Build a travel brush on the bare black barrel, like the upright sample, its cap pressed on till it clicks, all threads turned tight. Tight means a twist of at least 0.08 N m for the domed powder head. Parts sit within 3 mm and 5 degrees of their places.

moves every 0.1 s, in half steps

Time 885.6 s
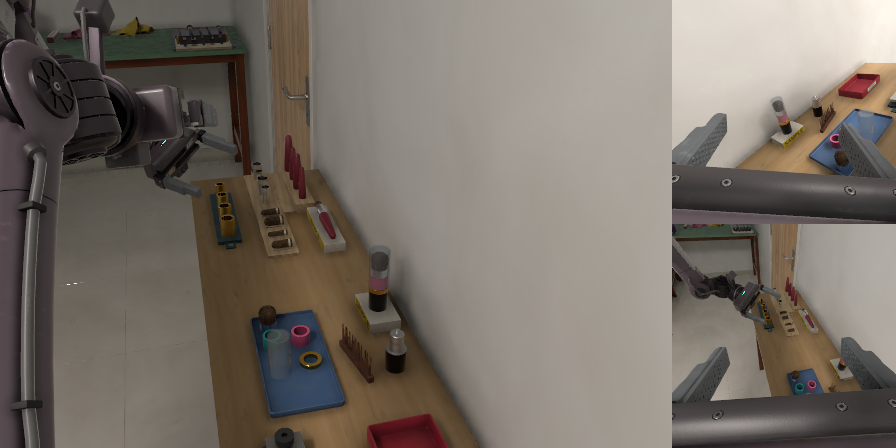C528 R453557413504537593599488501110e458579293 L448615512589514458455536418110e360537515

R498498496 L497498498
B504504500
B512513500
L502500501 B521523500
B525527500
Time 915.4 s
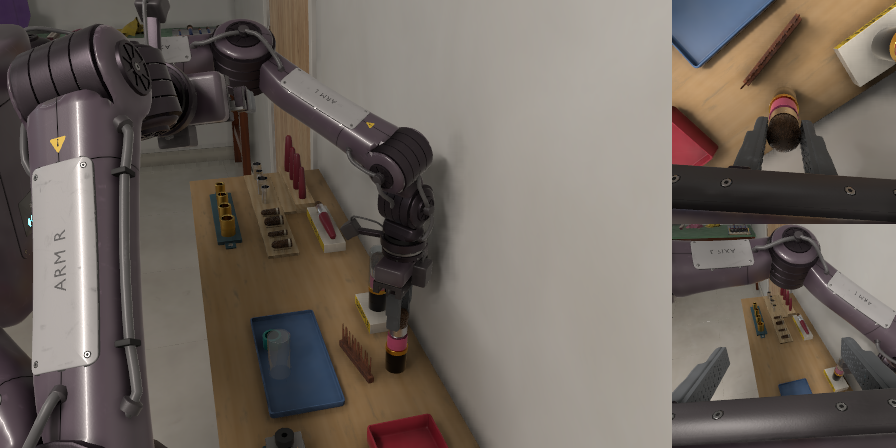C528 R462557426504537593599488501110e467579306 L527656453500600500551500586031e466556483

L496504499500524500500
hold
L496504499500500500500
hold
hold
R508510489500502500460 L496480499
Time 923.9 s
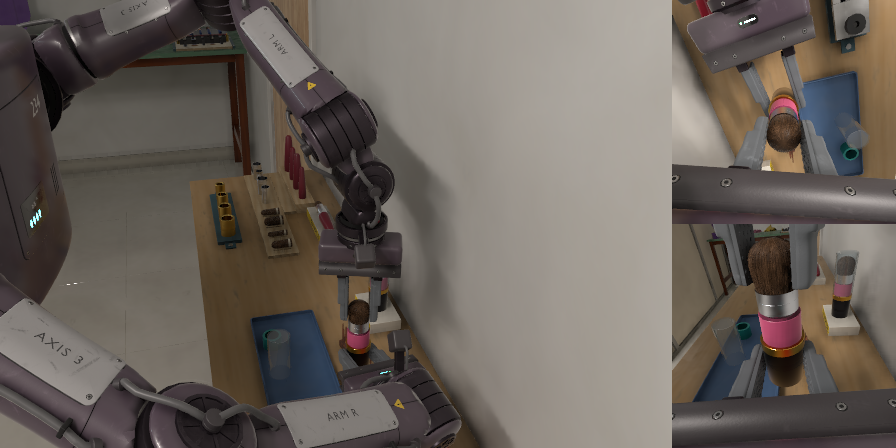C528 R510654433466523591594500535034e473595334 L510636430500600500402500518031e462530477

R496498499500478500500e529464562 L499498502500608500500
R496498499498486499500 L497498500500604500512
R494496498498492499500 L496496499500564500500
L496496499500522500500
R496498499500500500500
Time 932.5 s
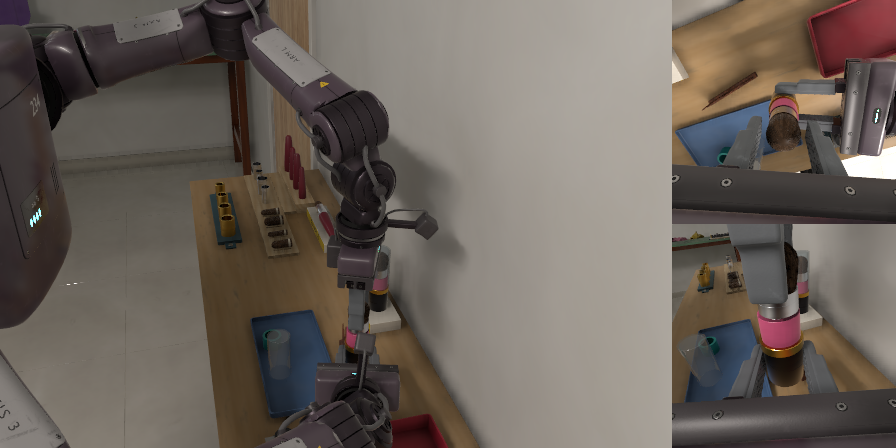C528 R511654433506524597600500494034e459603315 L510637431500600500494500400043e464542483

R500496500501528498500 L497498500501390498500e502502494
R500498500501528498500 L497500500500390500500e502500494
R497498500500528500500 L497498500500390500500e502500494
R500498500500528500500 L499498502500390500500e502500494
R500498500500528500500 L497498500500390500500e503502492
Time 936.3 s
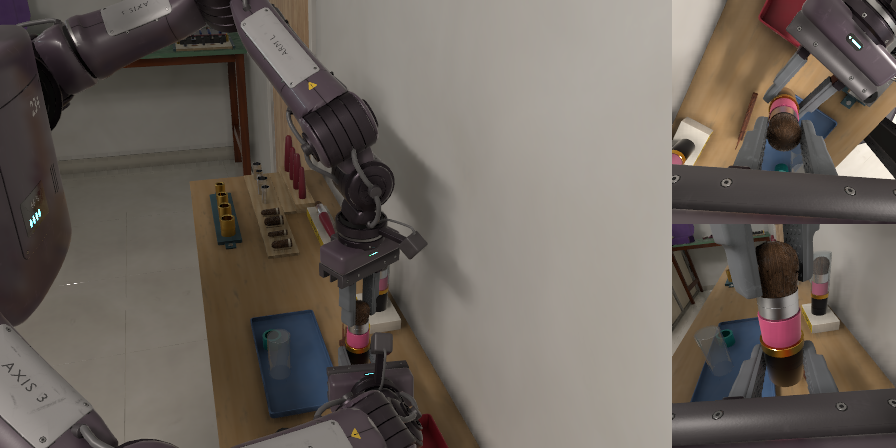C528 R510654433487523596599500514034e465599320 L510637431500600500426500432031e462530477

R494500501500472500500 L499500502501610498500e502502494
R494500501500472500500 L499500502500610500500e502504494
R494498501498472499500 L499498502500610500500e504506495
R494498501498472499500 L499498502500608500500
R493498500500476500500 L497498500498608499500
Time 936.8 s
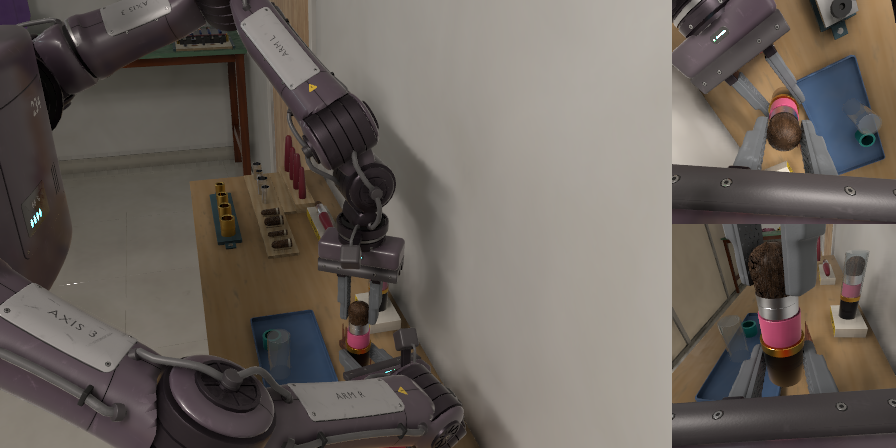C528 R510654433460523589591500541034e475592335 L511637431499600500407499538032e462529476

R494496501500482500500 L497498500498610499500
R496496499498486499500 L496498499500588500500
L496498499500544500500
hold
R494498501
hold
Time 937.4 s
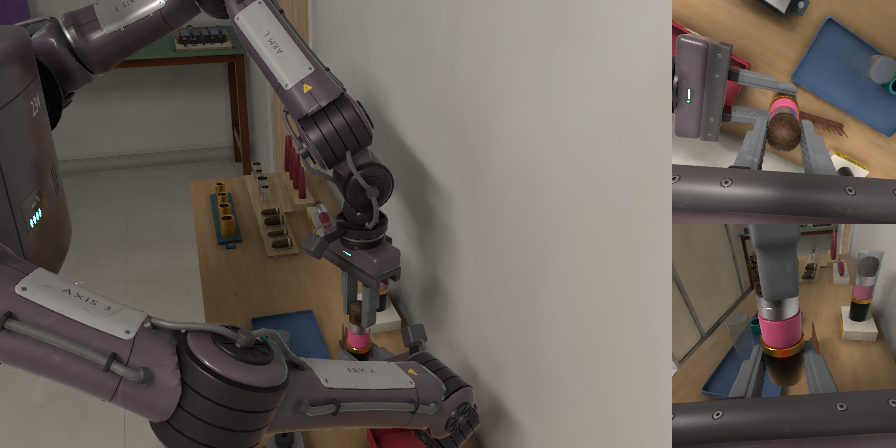C528 R510654433454524585588500548034e477589342 L510637431500600500437500577031e461525473

R494498501500500500522
hold
hold
L497498500
hold
hold
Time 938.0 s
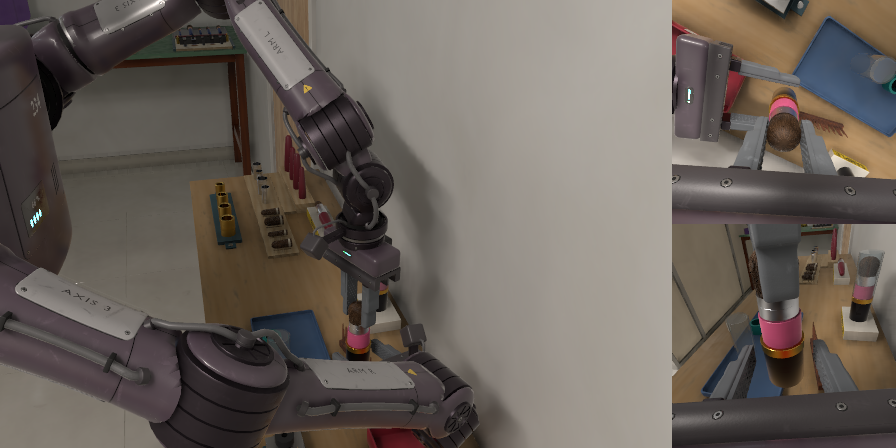C528 R509654433454524585588500548056e477589342 L510637431500600500437500578031e461525473

R502494491
R509490474
R519486454
R525480439498500499500
R524474428495500496500 L504498508
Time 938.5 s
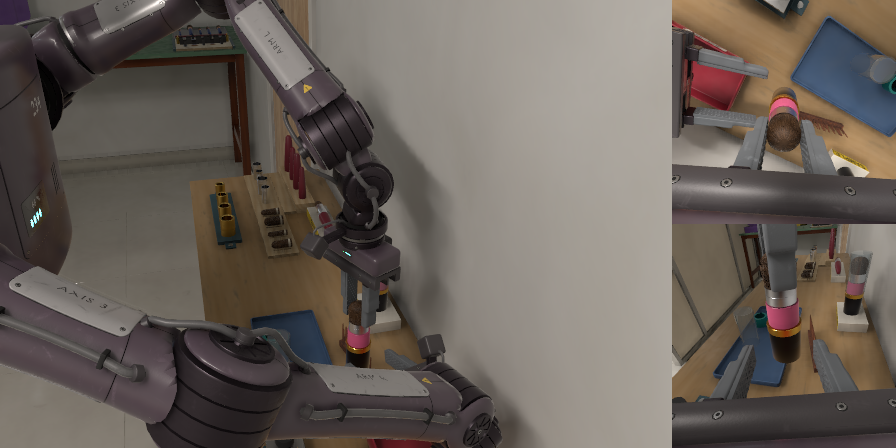C528 R514651424454525585588500548056e478586338 L510637431500600500437500577031e461525473

R517466423492500494500 L514498525
R512466424489500494500 L527500545
R507466430489498494500 L539500561
R505472444489498494500 L548506573500492500500
R504478458491500496500 L548518576500476500500
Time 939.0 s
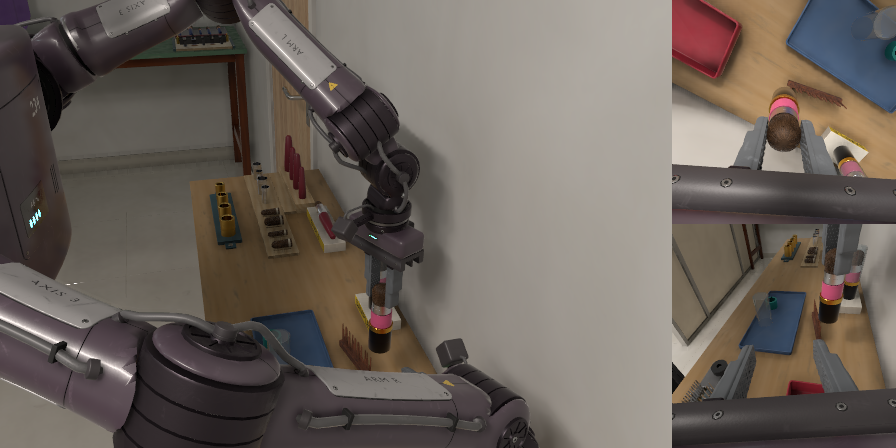C528 R518643403455536582588500548056e478574324 L521638446499600500433500574031e461527476

R500486473 L538538563501466498500
L521560538501462498500
L508566516501462498500
L500554503500462500500e515564506
L497536500498470499500e510554510
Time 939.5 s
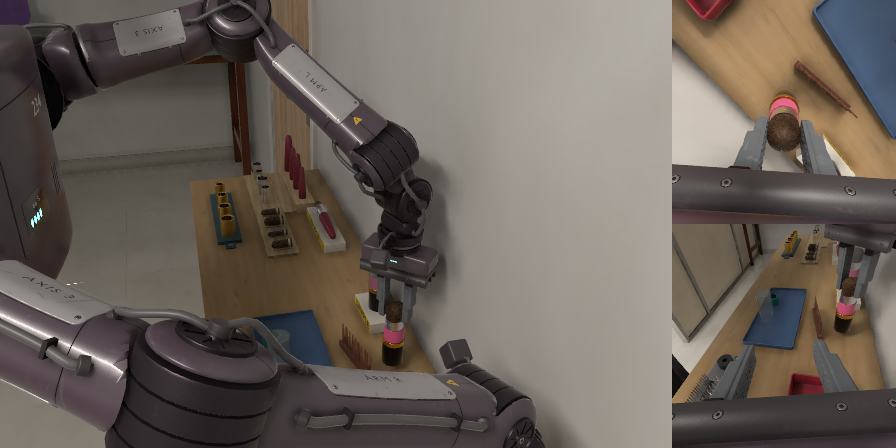C528 R519642401456537582588500548056e478572322 L526653453500600500412500547031e465541478

L493528502e508540499
L494518501501498498516e506522492
L496508499e506516489
L498500499500500500500
hold
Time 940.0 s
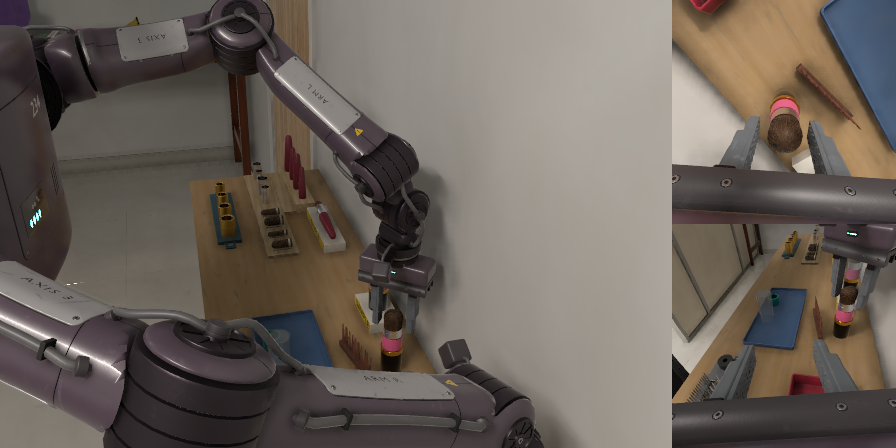C528 R519642401456537582588500548056e478572322 L526657453500600500410500544047e466546479

hold
hold
hold
hold
L496476502
L494452501500500500505
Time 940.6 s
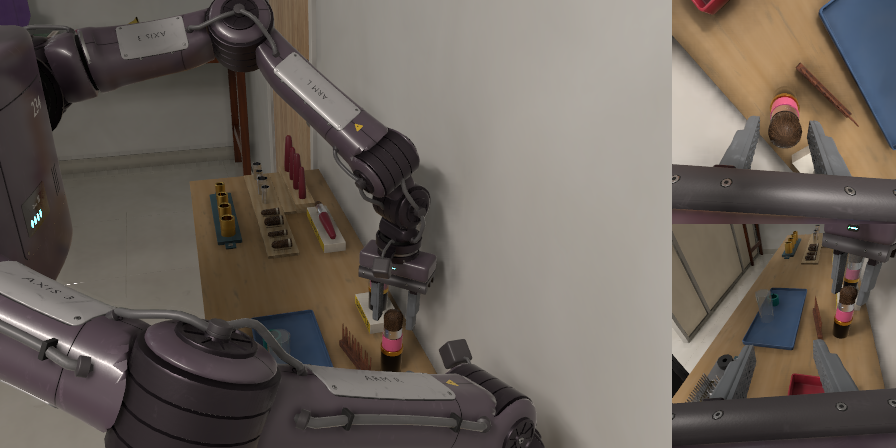C528 R519642401456537582588500548056e478572322 L526654453500600500410500544047e466545480

L483432500
L466430499
R496496502498500499500 L438462496
L413502493
L403524493e482512551
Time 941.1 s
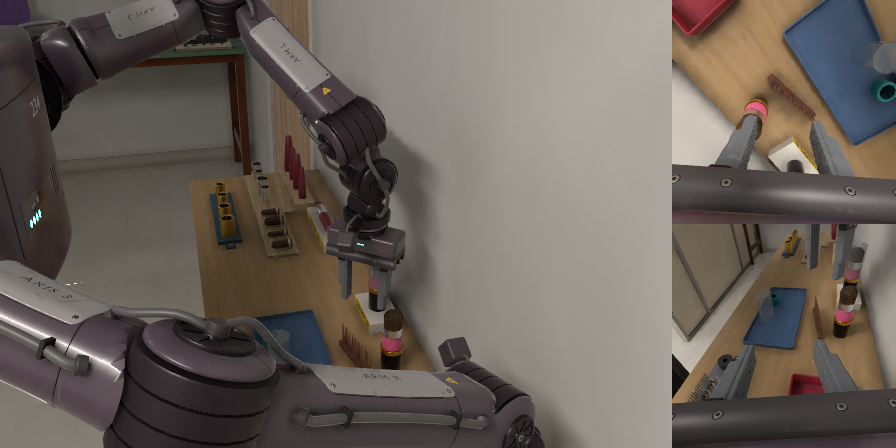C528 R519641401456537582588500548056e478571322 L511645451500600500410500544052e460535489

R497500500 L406530492e485526551
L406534492e486520539
L406532492
L412530491
L419528492e492524524
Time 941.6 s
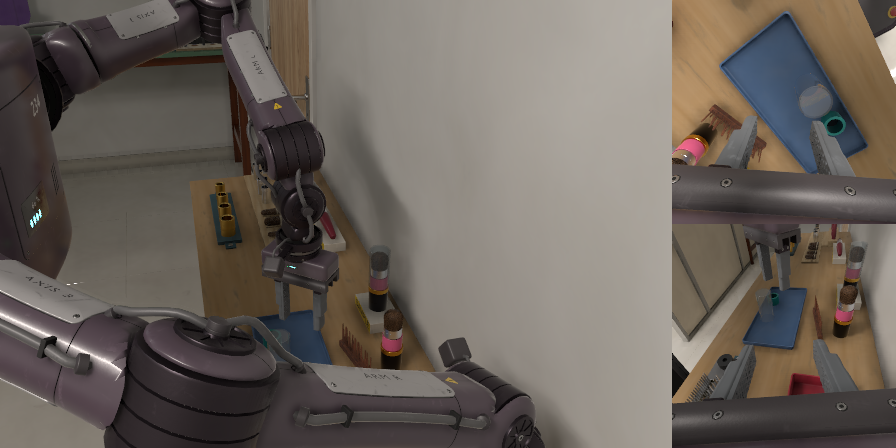C528 R519642401456537582588500548056e478571322 L486654449500600500410500544052e455539500

L436520495e493530522
L458512499e495526516
L480506500
L493502500
hold
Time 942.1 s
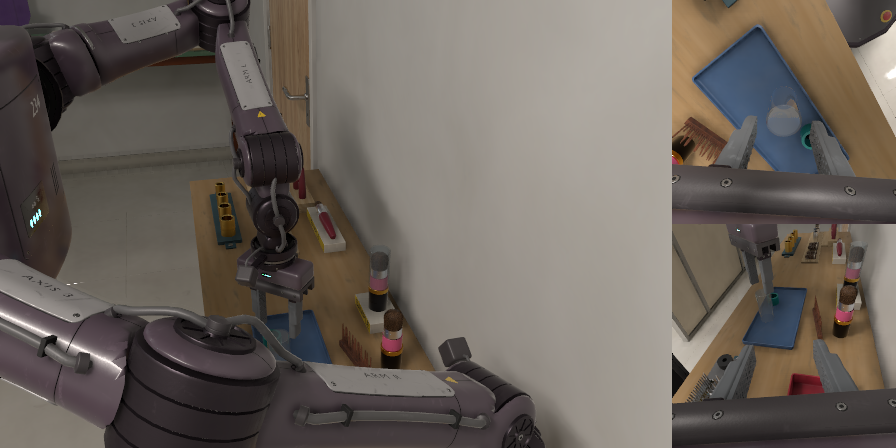C528 R519642401456537582588500548056e478571322 L479656448500600500410500544052e454544504

hold
L498522499e507524498
L498548499e510550500
L497562500e512556494
L497564500
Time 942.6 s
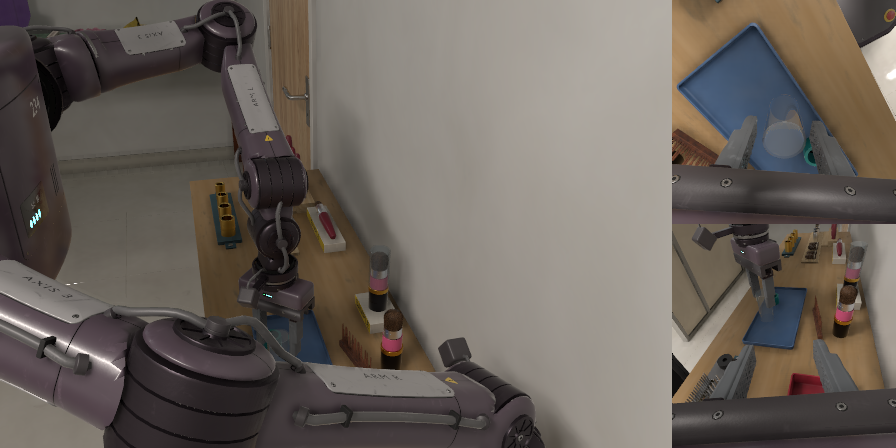C528 R519642401456537582588500548056e478572322 L479667448499600500410499544052e455552503

L497558500
L498546499
L497526500
L497508500
hold
L497498500500500500484
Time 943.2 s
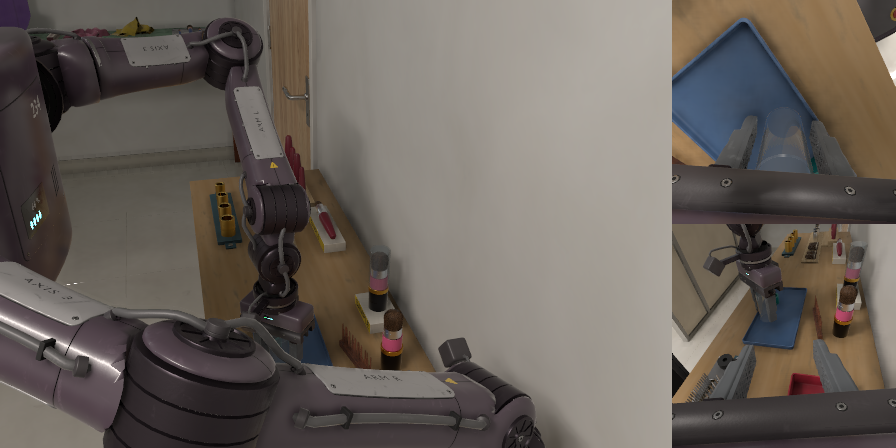C528 R519642401456537582588500548056e478572322 L479676448500600500410500544052e457558501

hold
hold
hold
hold
hold
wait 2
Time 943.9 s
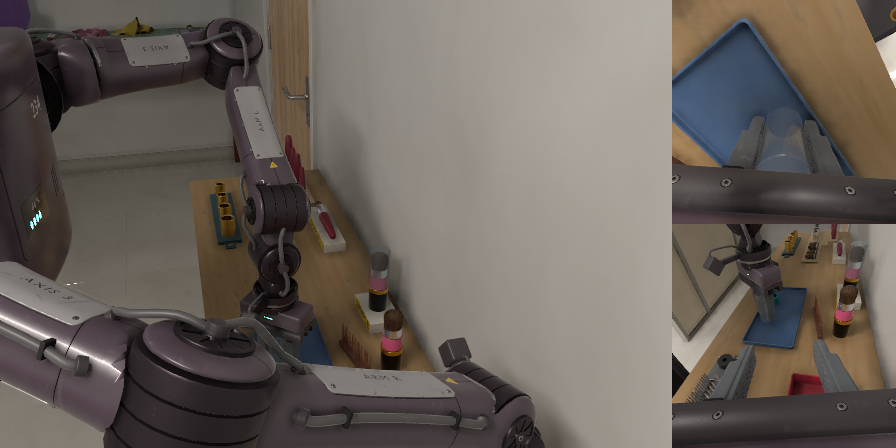C528 R519642401456537582588500548056e478572322 L479676448500600500410499544038e457558501

L499478502498500499497
L500454500
L504430501500498500500
L510418503502494501500
L533420502500494500500
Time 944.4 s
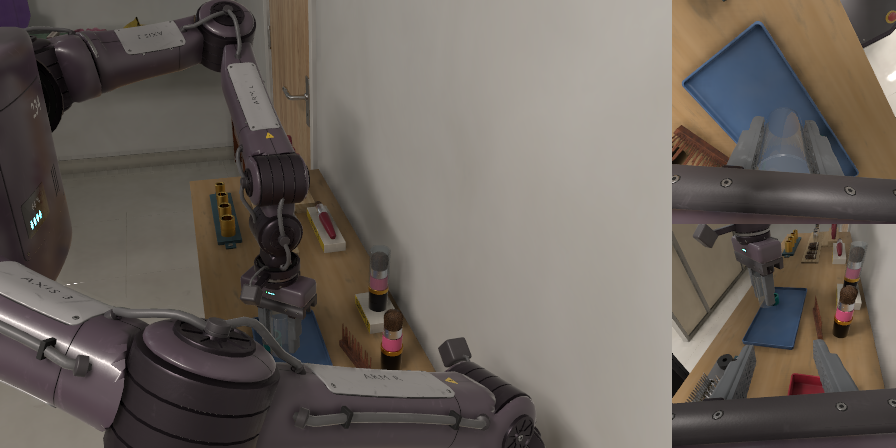C528 R519642401456537582588500548056e478572322 L480662448500600500409500542038e455550504

L556432505500494500500
L576446509500492500500
L583458509500494500500
L586462509500494500500
L586462509501494498500e524486458
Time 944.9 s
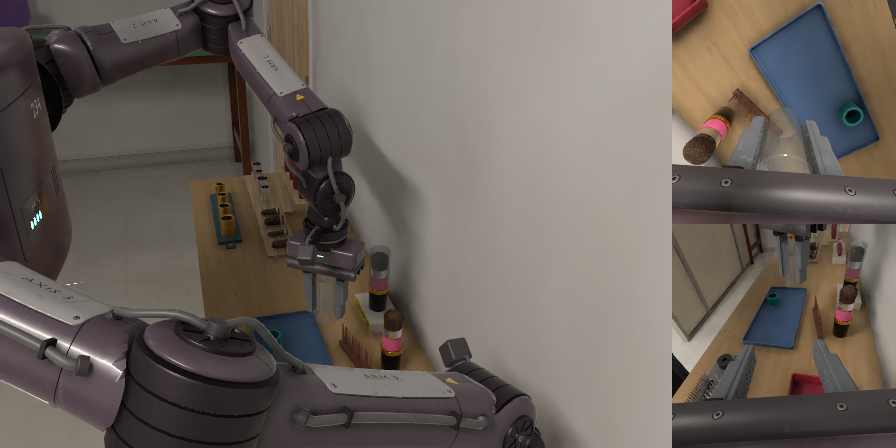C528 R519642401456537582588500548056e478572322 L498649450500600499407500537038e456544500

L584462508501494498500e525486454
L583464509500494500500e527492448
L580474510500492500500
L571488508501492498500
L542514504501494498500
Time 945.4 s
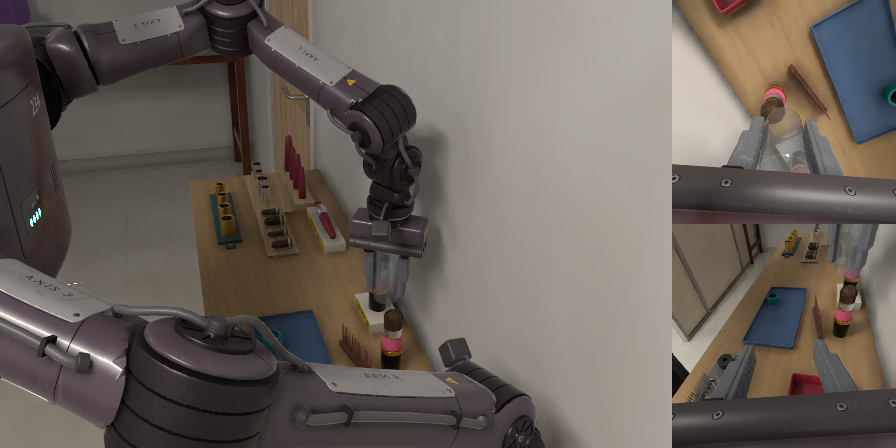C528 R519642401456537582588500548056e478571322 L523640453500600500405500530038e463542487

L512530501500494500500
L496522502
hold
hold
hold
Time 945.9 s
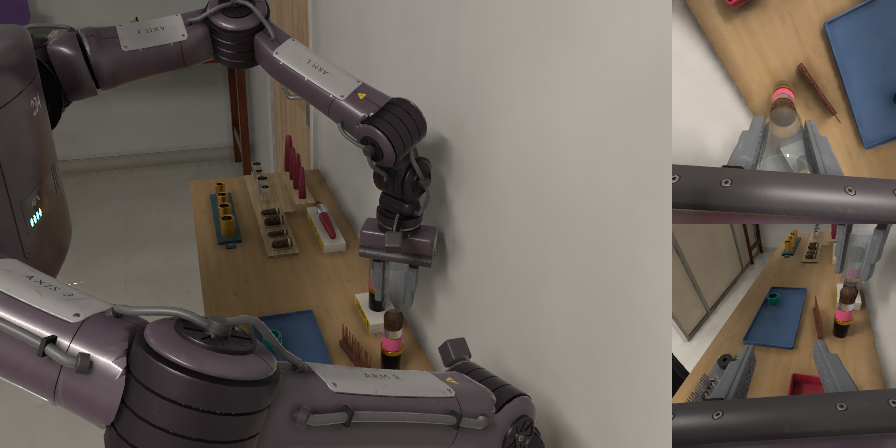C528 R519642401456537582588500548056e478571322 L525645453499600500404499527038e464545485

L498510499
L498522499
L496532499
L497538500
L496546502
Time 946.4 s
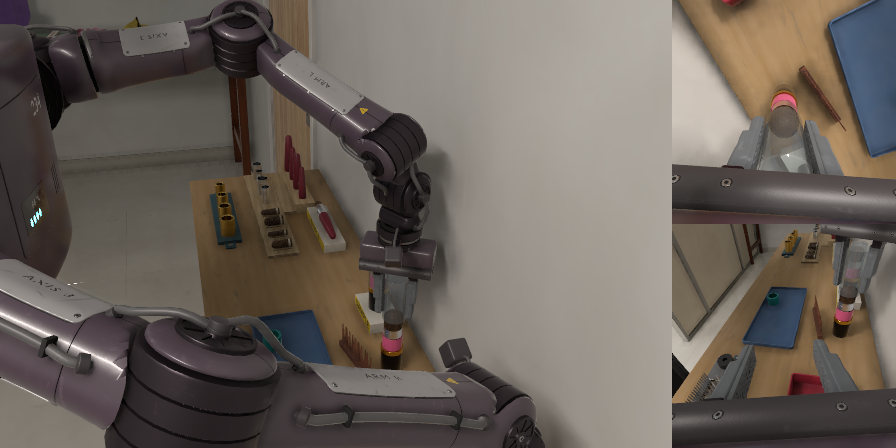C528 R519642401456537582588500548056e478571322 L526651452499600500404499527038e465549484

L496554502
L496552502
L497548500
L497544500
L497540500
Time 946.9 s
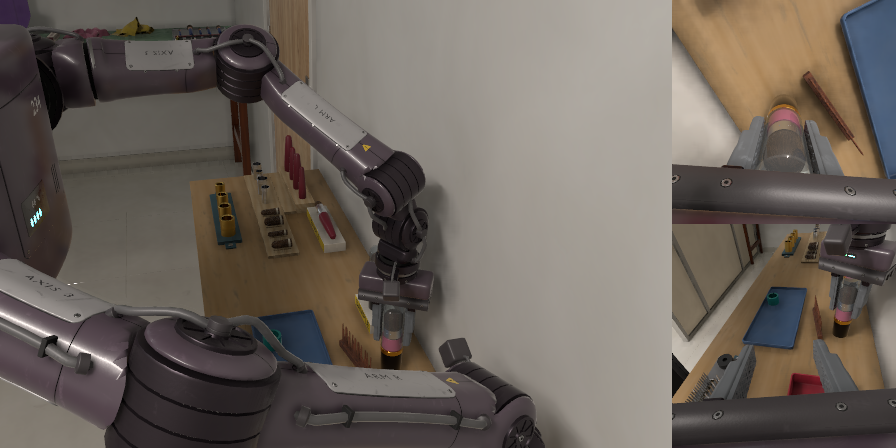C528 R519642401456537582588500548056e478571322 L526665452499600500404499527038e466558481

L494534501
L493530502
L493528502
L493532502
L492536501499500504500
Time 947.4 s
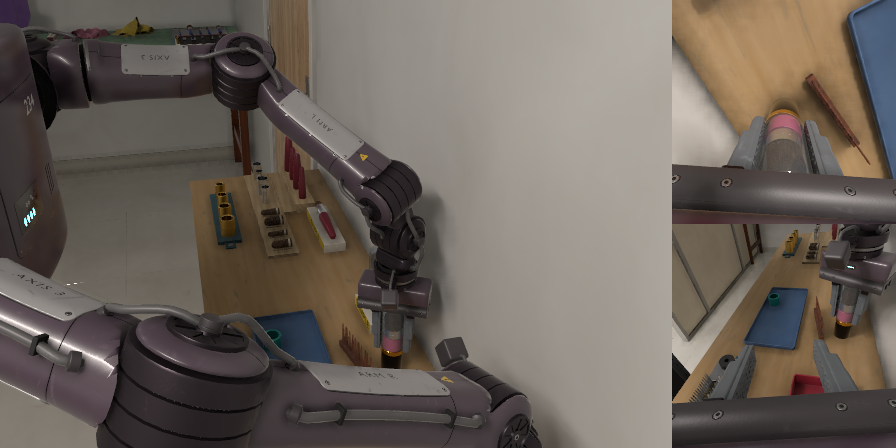C528 R518641400456537582588499548056e478571323 L526668452501600500404501527038e467560480

L490540503
L490544503
L490546503
L489548504501500506500
L488550503
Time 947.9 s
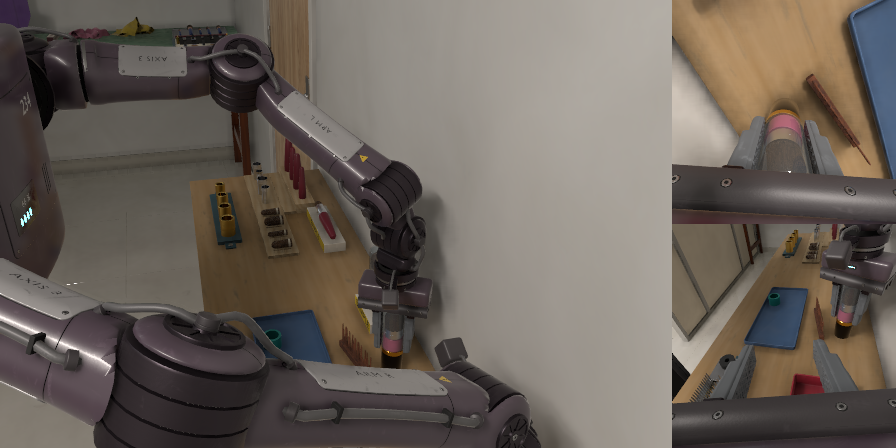C528 R518641400456537582588499548056e478572323 L526668452500600500404500527038e467561479

R505502504 L503504502500500500500
hold
hold
hold
hold
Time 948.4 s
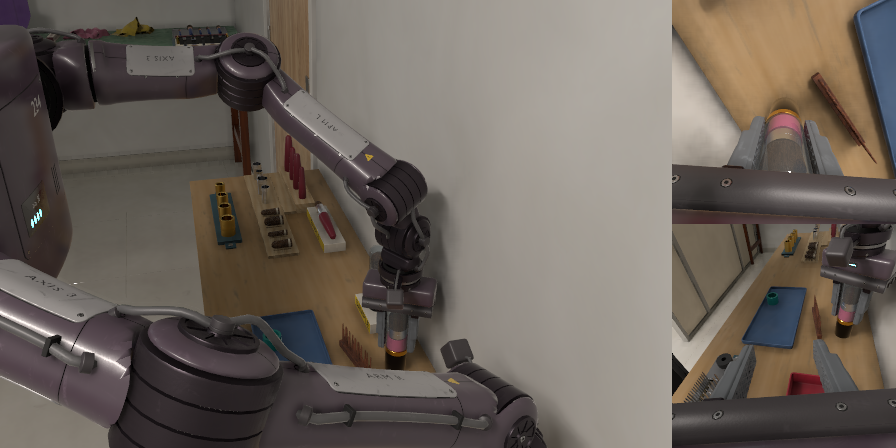C528 R519642401456537582588500548056e478572322 L527668452501600500404501527038e467560479

L492504501
L493500502
hold
hold
L486512502499500504500
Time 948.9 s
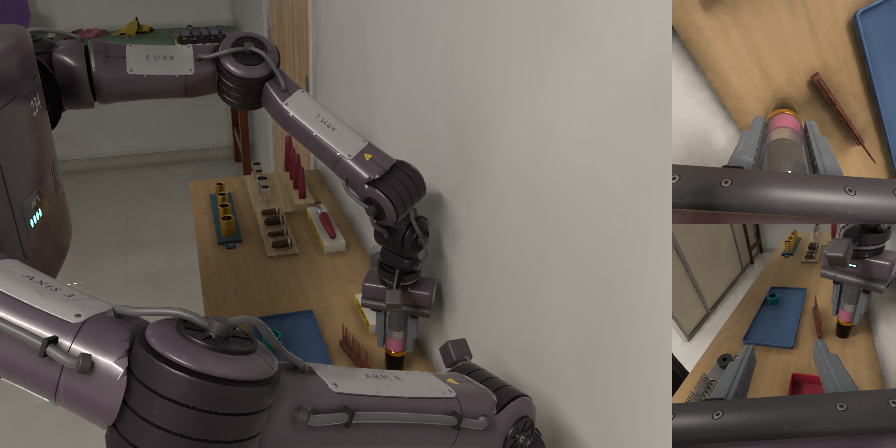C528 R519642401456537582588500548056e478571322 L527668452501600500404501527038e467560480

L479526502500500507500
L476532502
L475538504
L475540504
L480538503
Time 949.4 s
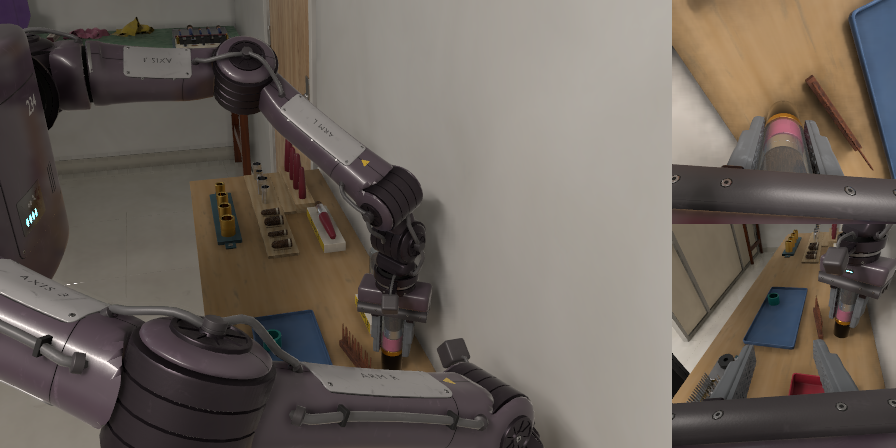C528 R518642400456537582588500548056e478571323 L525670452500600500404500527038e467561479

L488530503500500507500
L486532502
hold
hold
L488520503500500503500
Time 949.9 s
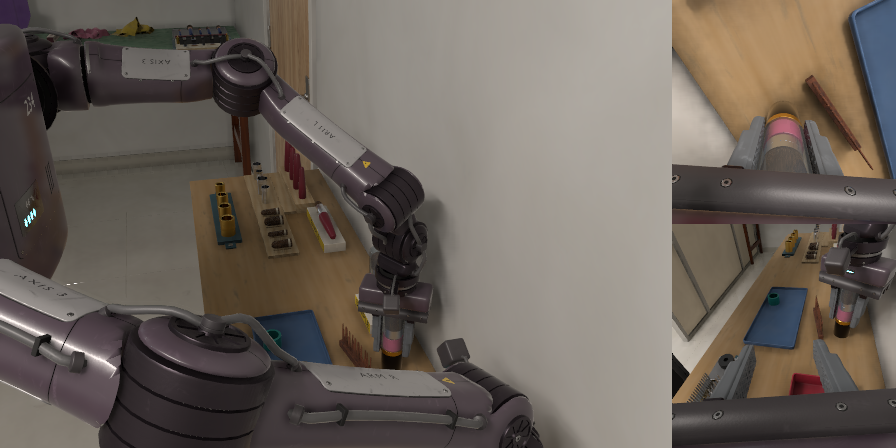C528 R518642400456537582588500548056e478572323 L525670452499600500404499527038e467562478

L490506503499500502500
L490490503499500502500
L492474501
L494462501
L494464501
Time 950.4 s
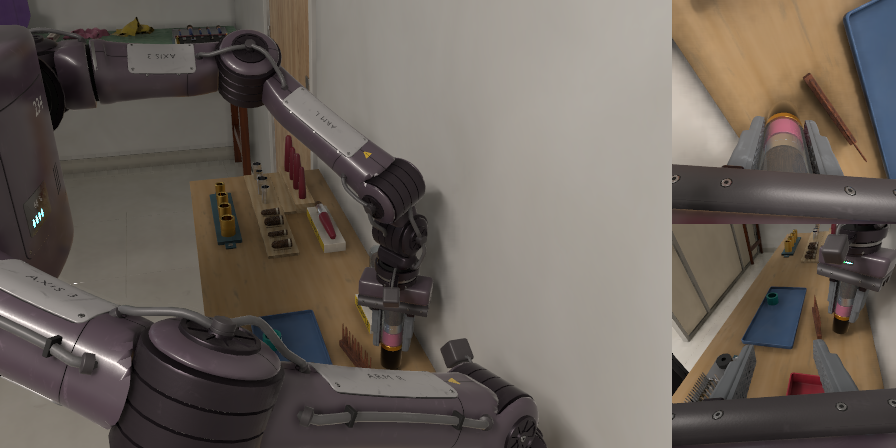C528 R519642401456537582588500548056e478571322 L525666452499600500404499527038e466558481

L494480501
hold
L499498502
hold
hold
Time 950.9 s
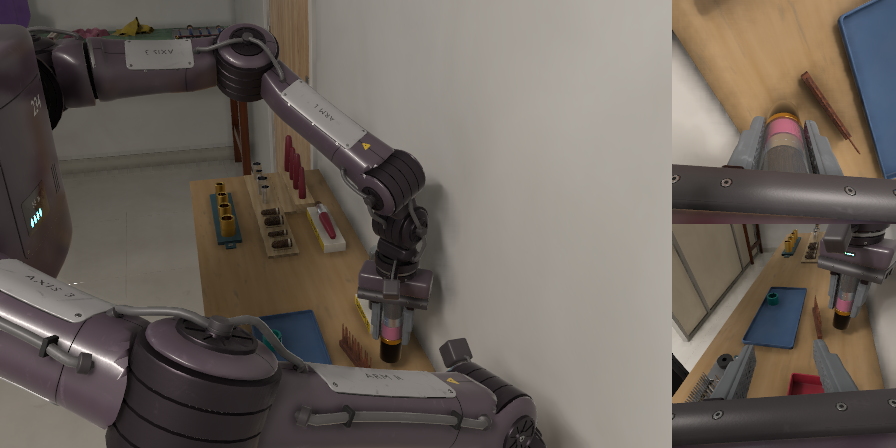C528 R519642401456537582588500548056e478571322 L525664452498600500404498527038e466557481

hold
L496508502
L497522500
L497528500
L497524500500500500514
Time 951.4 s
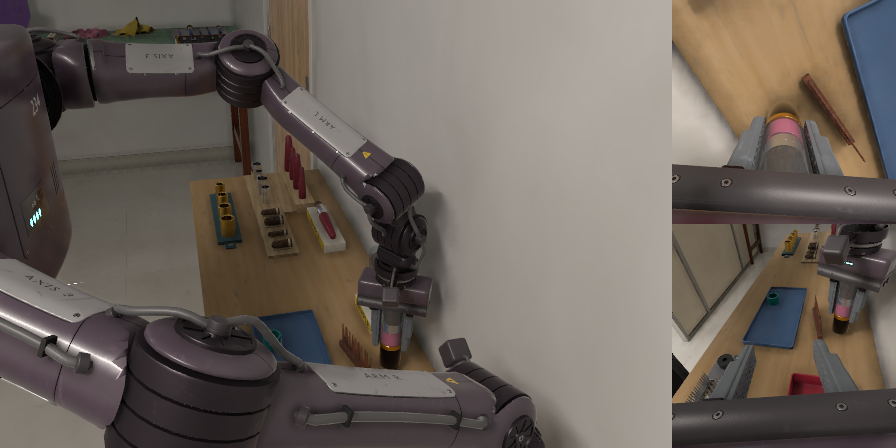C528 R519642401456537582588500548056e478571322 L525668452498600500404498527038e467559480

L497512500
L494502501
hold
hold
hold
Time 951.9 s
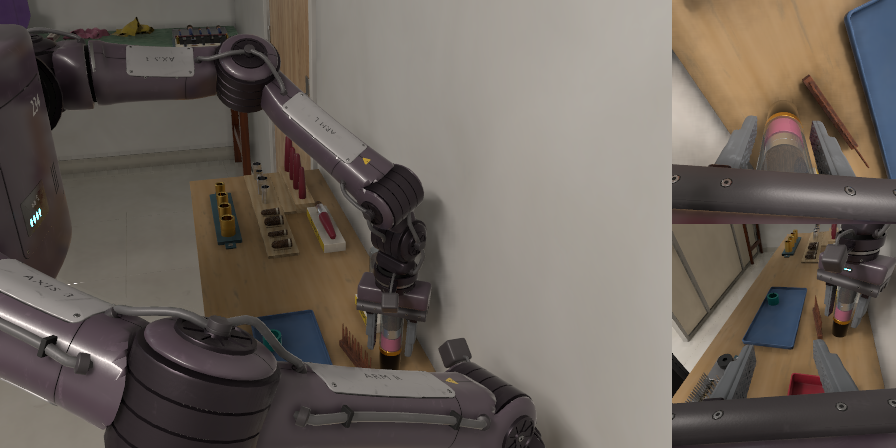C528 R519642401456537582588500548056e478571322 L525669452498600500404499527052e467560480

hold
hold
L497474500
L497446500
L496420502
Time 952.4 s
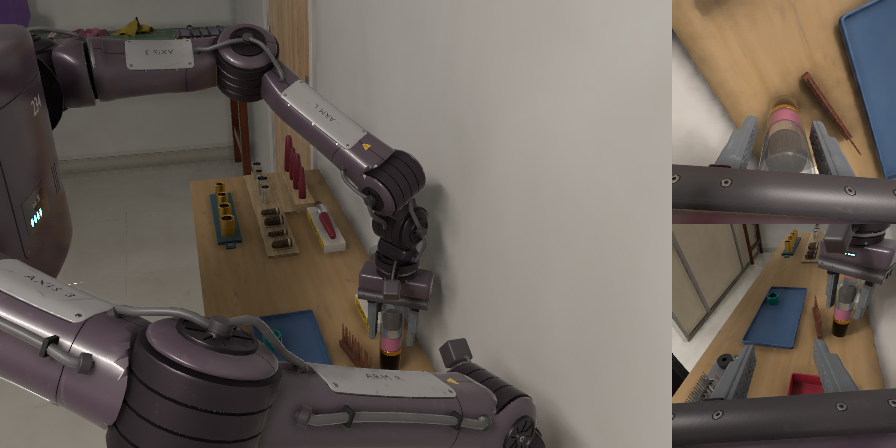C528 R519642401456537582588500548056e478571322 L525662452499600500404499527052e466557481

L493404502501500498528
L485398504499500494500
L470408503498500489500
L451438506498500479500e455474584
L432468507498500469500e443500600
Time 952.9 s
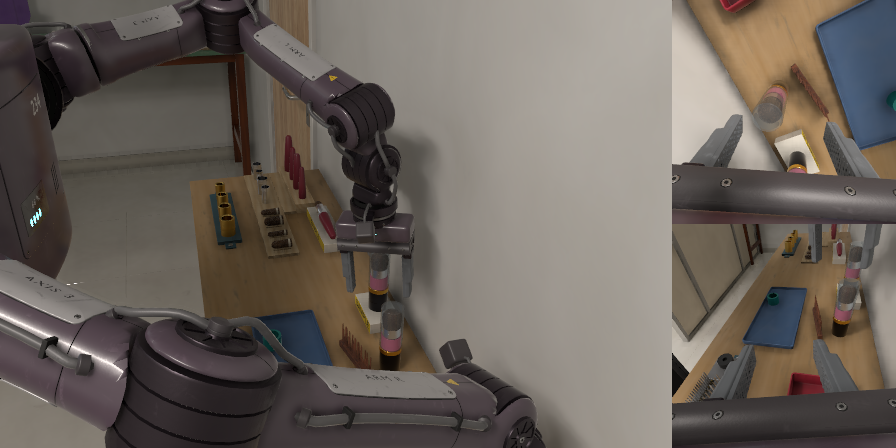C528 R519642400456537582588500548056e478571322 L517640453512599499404512527080e458542496

L427484508498500466500
L429486505498500466500
L443488500498500473500
L461490498499500482500
L480496497
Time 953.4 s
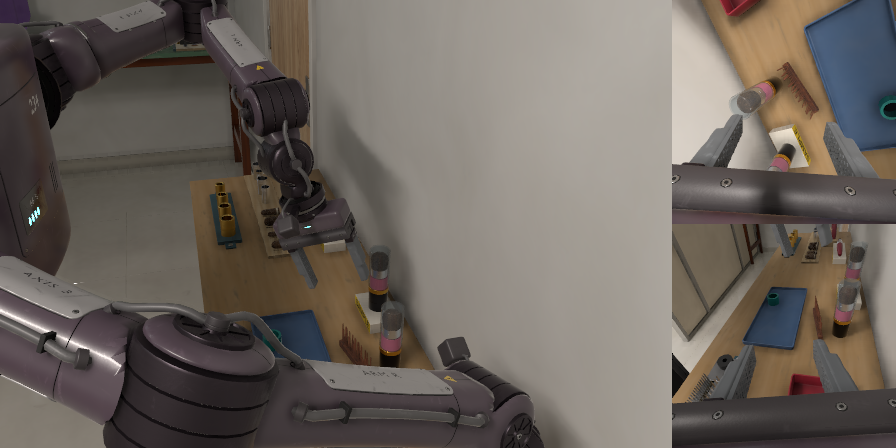C528 R519642401456537581588500548056e478571322 L503636454536593498410536526080e444543515

hold
L497500500500500500500
hold
hold
hold
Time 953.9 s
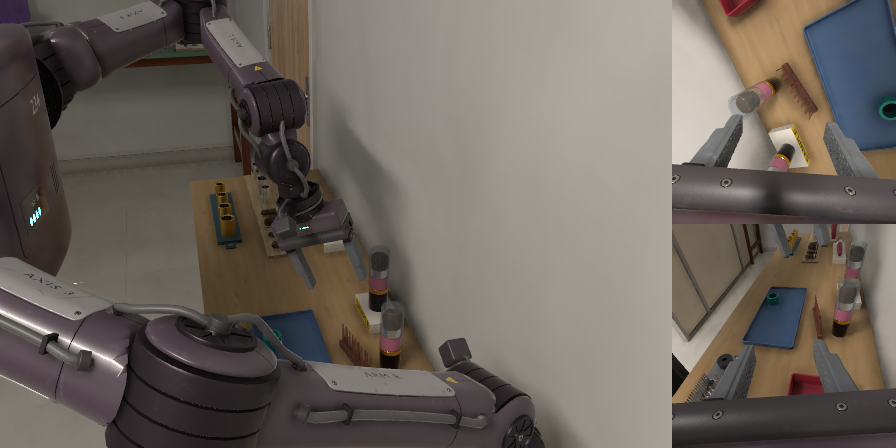C528 R519642401456537582588500548056e478571322 L503637454536593498410536526080e443543515

hold
hold
hold
hold
hold
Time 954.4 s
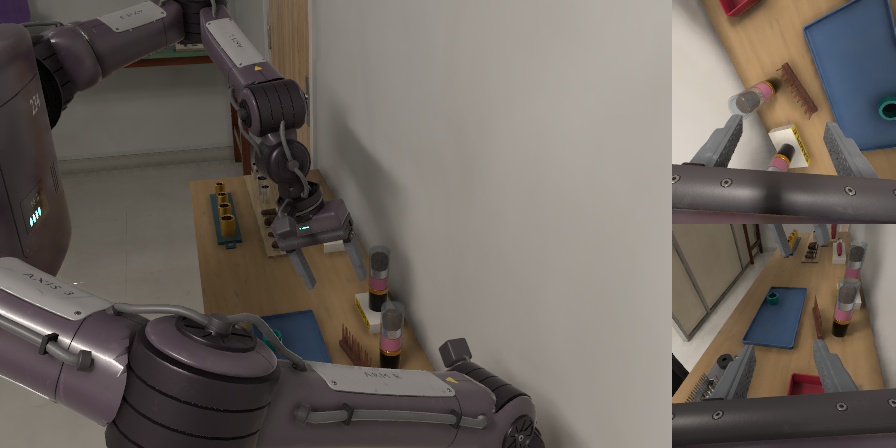C528 R519642401456537582588500548056e478571322 L503637454536593498410536526080e443543515

hold
hold
hold
hold
hold
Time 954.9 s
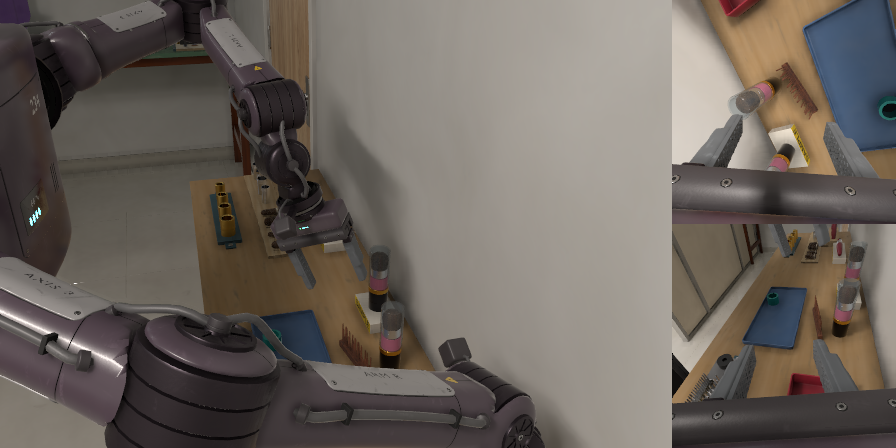C528 R519642401456537582588500548056e478571322 L503637454536593498410536526080e443543515

done
